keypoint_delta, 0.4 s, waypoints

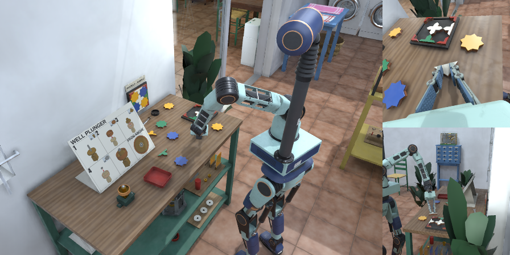R 51 1124 1426, 6 68 73, 100 0 -9, 21. Base. Camera 1153, 0 61 80, 100 0 0

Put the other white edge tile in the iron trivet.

R499496500523500498481500502
